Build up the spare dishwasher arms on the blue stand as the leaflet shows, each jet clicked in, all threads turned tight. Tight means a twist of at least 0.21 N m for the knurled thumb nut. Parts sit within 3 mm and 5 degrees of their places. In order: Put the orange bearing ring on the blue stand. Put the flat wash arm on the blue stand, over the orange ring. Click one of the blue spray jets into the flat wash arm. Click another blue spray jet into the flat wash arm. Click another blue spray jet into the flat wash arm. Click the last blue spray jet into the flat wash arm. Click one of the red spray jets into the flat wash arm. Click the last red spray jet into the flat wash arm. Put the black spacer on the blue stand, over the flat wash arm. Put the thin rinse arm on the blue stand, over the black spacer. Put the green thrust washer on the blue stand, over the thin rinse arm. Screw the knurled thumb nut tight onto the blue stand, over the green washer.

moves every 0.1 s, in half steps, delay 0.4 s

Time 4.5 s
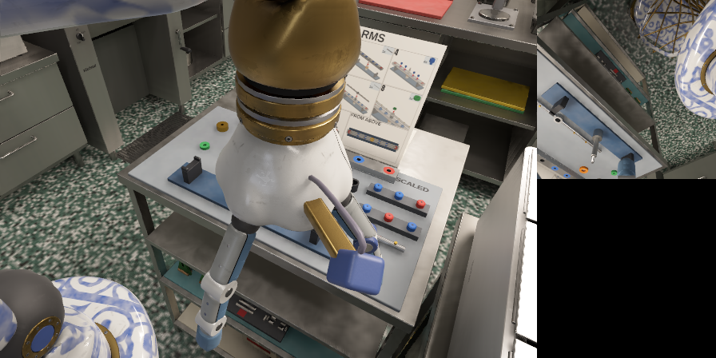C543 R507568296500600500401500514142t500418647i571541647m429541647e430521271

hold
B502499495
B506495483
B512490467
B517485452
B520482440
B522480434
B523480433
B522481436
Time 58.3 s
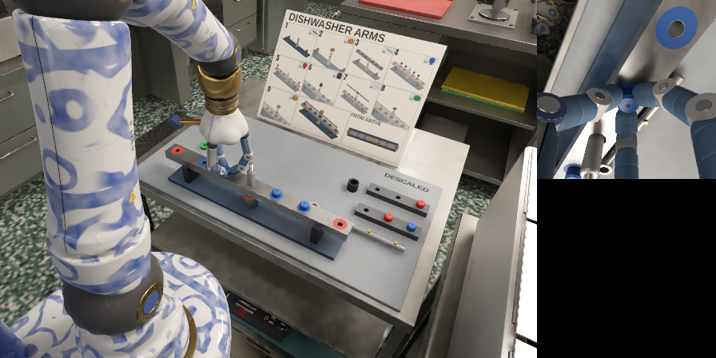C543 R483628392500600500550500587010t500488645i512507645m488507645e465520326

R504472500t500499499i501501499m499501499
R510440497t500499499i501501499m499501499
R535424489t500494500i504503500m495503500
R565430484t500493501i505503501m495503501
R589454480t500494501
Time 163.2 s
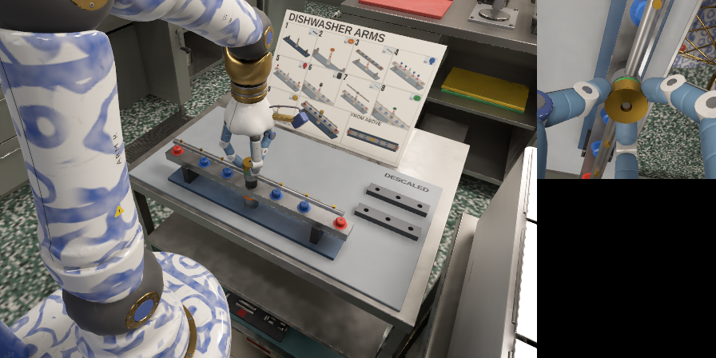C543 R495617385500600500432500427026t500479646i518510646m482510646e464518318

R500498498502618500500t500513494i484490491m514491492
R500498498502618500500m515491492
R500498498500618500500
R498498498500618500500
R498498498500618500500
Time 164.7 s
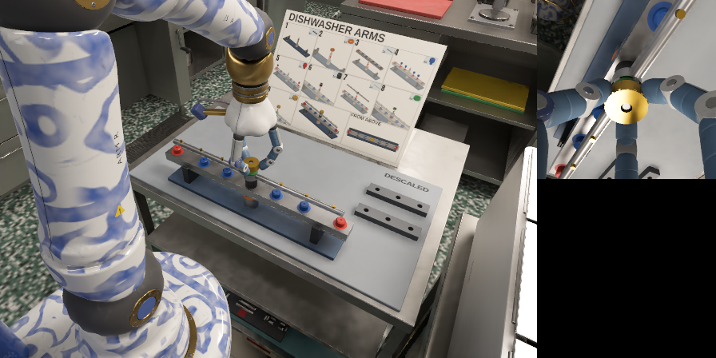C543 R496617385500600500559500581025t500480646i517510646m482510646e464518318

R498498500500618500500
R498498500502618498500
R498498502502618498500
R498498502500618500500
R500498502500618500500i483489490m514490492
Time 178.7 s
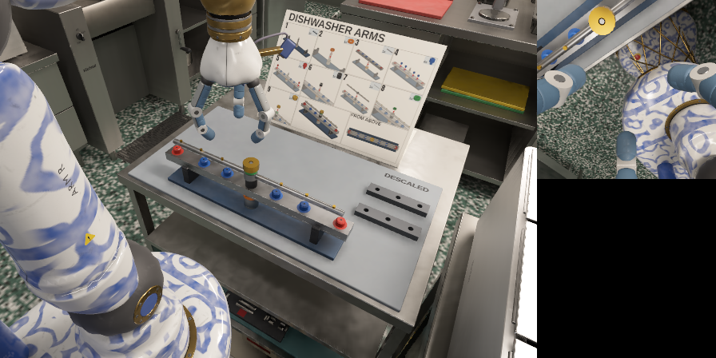C543 R490588374500600500493500400069t500457646i537521646m463521647e455518300

hold
hold
hold
hold
hold
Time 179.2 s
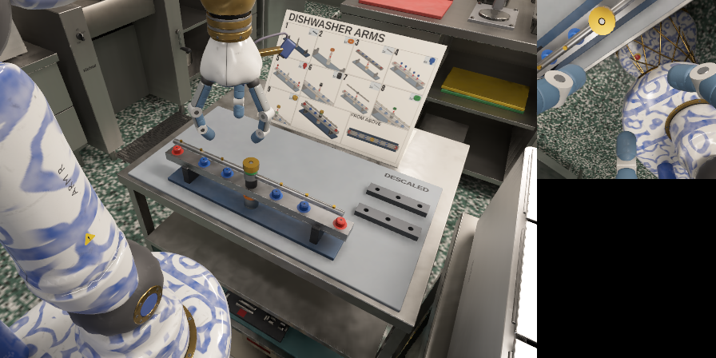C543 R490588374500600500493500400069t500457646i537521646m463521647e455518300

done
